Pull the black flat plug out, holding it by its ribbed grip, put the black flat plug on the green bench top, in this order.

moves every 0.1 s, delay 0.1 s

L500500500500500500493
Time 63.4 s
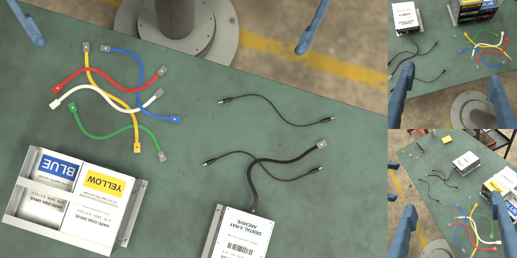C582 R467632307556566450431504428124e368643329 L532659315460578451423501564124e628651364

L501503494500499500500
L501508485499498500480
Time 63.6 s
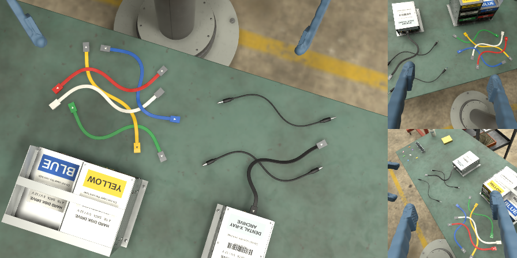C582 R467632307556566450431504428124e368643329 L532659315461578451423501563124e628651364

L503515473498496501500
L504523462498494502465
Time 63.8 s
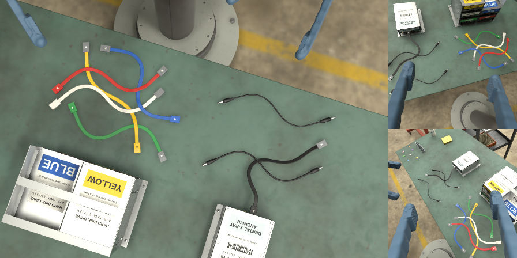C582 R467632307556566450430504428124e368643329 L533661311461577450422501562108e628652364

L506530454497493502500
L507536448496492502484
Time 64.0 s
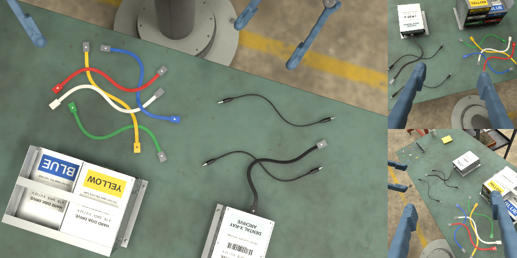C582 R467632307556566450430504428124e368643329 L534666304462576448419500559089e627655364

L508540445496491502500
L509543445496491502484
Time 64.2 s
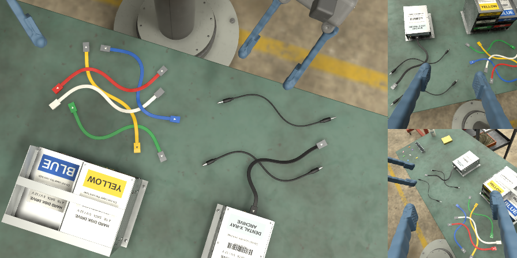C582 R467632307556566450430504428124e368643329 L535672295464575444417501555073e626660364

L509544445496491502500
L509546446495490502484
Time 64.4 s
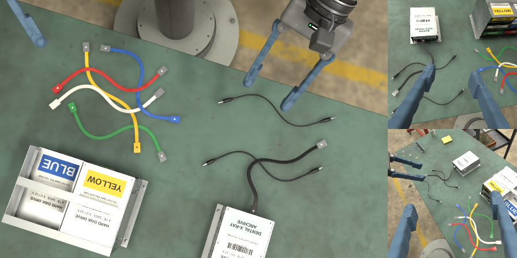C582 R467632307556566450430504428124e368643329 L537679286466573441414501551058e625665364

L508547447495490502500
L507548449495490502497
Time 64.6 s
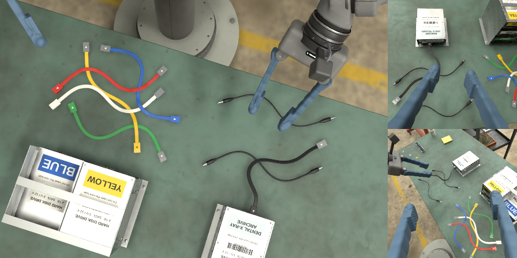C582 R467632307556566450430504428124e368643329 L539687277468572438411501546043e622670364

L506549449495490502500
L505550450496491502500
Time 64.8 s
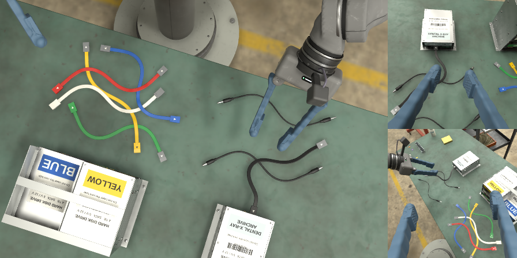C582 R467632307556566450430504428124e368643329 L540695268471570435409501541040e619675363

L503549452496491502500
L501545456496491502500
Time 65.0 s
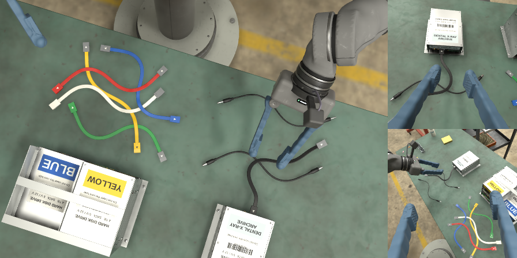C582 R467632307556566450430504428124e368643329 L541703260473568432407501537040e616680362

L499540462496492502500
L497534469496494501500e480517493
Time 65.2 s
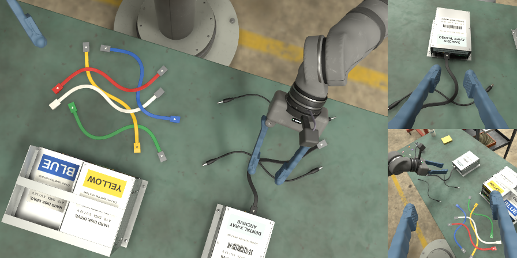C582 R467632307556566450430504428124e368643329 L541710253476567430406500533040e611684360

L497526476497495501500e488504491
L497518482e495495490
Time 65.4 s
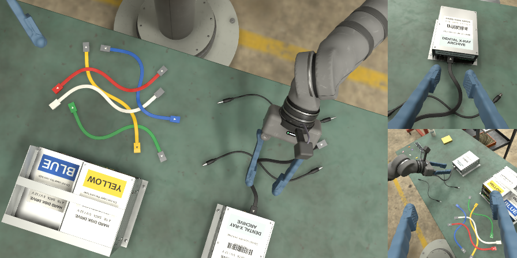C582 R467632307556566450430504428124e368643329 L541715249478566428405500530040e609686359

L498511488498497501500e498493492
hold
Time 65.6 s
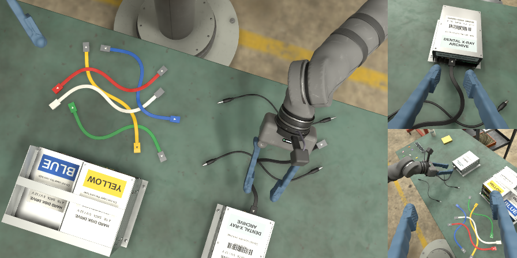C582 R467632307556566450430504428124e368643329 L541718246479565427404500528040e609685357

L499502498
L500500500500500500500
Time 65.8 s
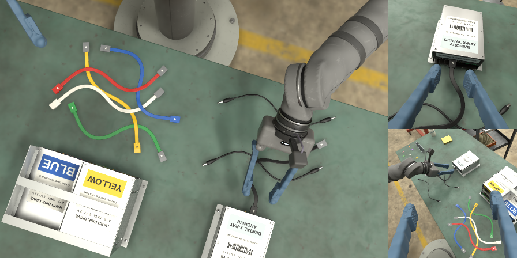C582 R467632307556566450430504428124e368643329 L540718246479564426404500528040e609684357

L500500500
hold
L500501499500500500494
L498505494
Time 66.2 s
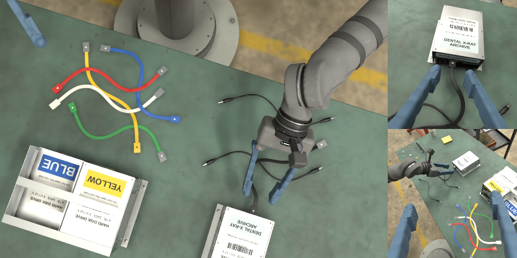C582 R467632307556566450430504428124e368643329 L540718246479564427404500528040e609684357

L497510490500500500488
L496514486
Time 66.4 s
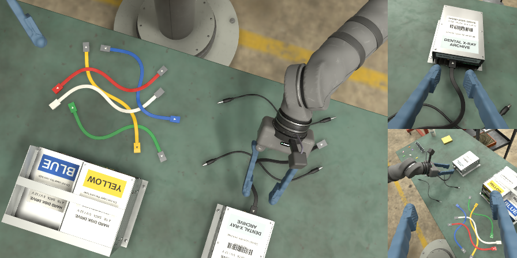C582 R467632307556566450430504428124e368643329 L540719245479564426404500528040e607685356

L496514486
L496511487
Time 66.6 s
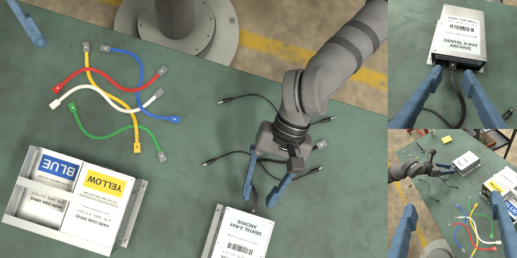C582 R467632307556566450430504428124e368643329 L540721242479564427404500528028e605686355

L497508490
L498505493
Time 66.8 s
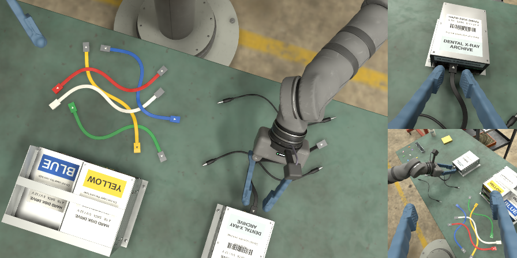C582 R467632307556566450430504428124e368643329 L539723240479565427404500528028e604686354

L499503495
L500501497
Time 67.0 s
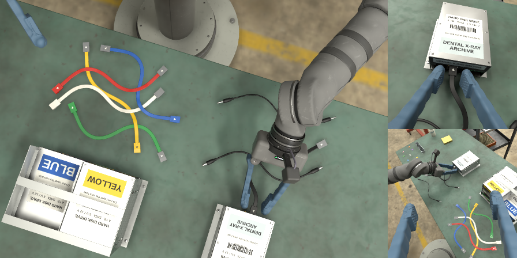C582 R467632307556566450430504428124e368643329 L539724239479565427404500528028e603686353

hold
hold
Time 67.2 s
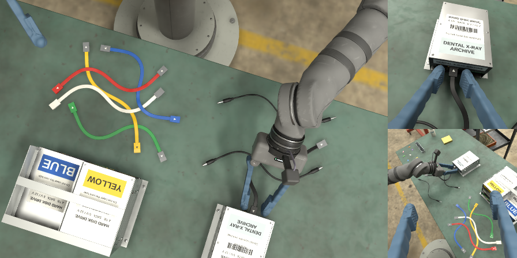C582 R467632307556566450430504428124e368643329 L539724239479564427404500528028e603686353

L500500500500500500472
hold
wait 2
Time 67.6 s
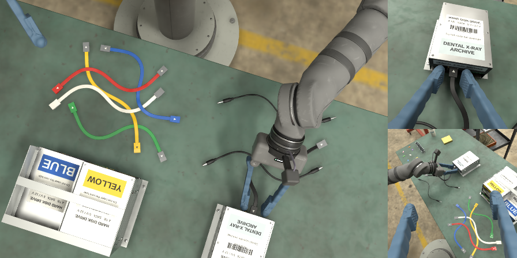C582 R467632307556566450430504428124e368643329 L539724239479564427404500528028e603686353

hold
L500500500
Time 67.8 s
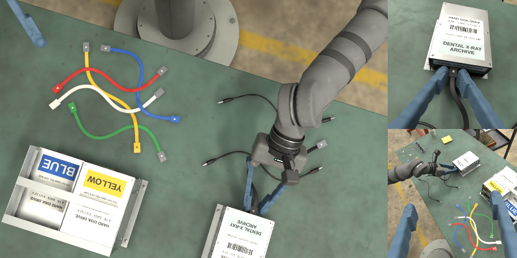C582 R467632307556566450430504428124e368643329 L539724239479564427404500528013e603687353

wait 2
L501500502
L502500505
L503500508
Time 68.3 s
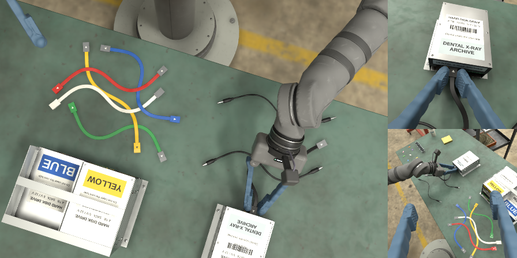C582 R467632307556566450430504428124e368643329 L539724239479564427404500528013e603687353

L504500512
L505500515e511496507
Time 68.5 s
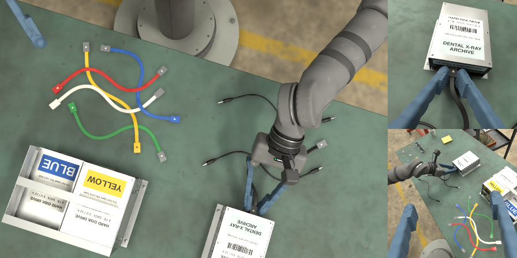C582 R467632307556566450430504428124e368643329 L539724239479564426404500528013e604687354

L505500514e513493506
L502500508
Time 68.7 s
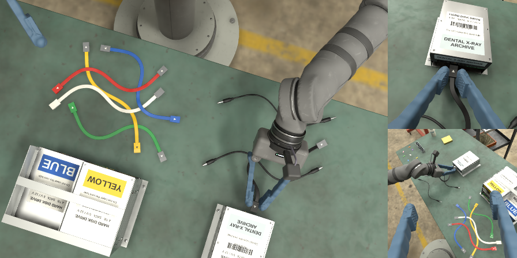C582 R467632307556566450431504428124e368643329 L540724242479564426404500528013e606686356

hold
L500500502
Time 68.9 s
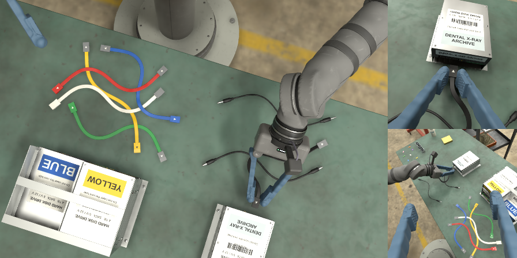C582 R467632307556566450431504428124e368643329 L540724244479564426404500528013e607685356

hold
hold
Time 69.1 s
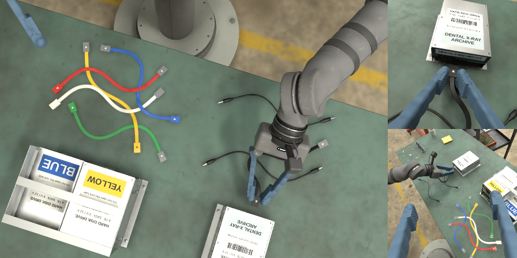C582 R467632307556566450430504428124e368643329 L540724244479564427404500528013e607685356

hold
L501502501504500498500
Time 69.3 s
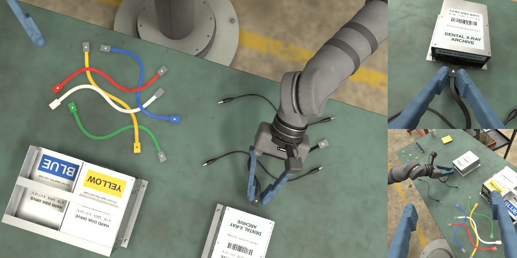C582 R467632307556566450430504428124e368643329 L540724244479564427404500528013e607685356

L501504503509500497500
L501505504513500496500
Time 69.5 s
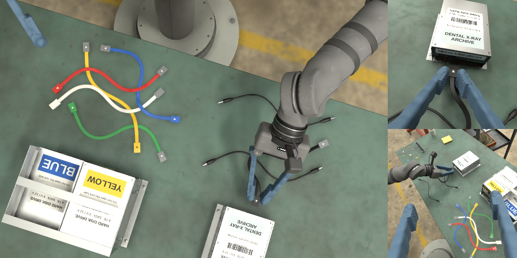C582 R467632307556566450430504428124e368643329 L540725244479566428404500528013e607684355

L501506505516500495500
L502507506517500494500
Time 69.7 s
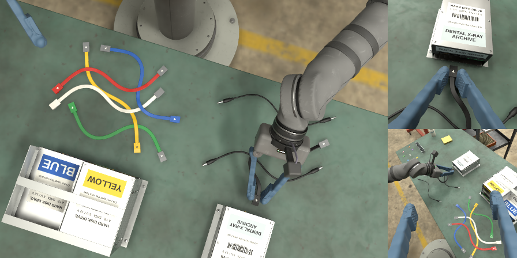C582 R467632307556566450430504428124e368643329 L540726245481572433404500528013e606681352

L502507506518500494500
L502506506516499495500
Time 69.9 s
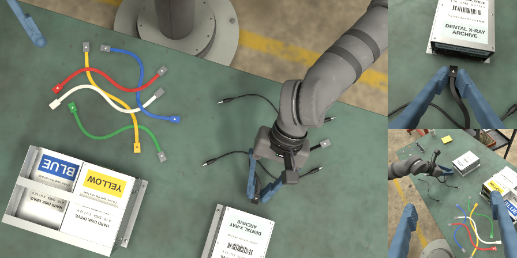C582 R467632307556566450430504428124e368643329 L541727246483579441404500528013e604677348

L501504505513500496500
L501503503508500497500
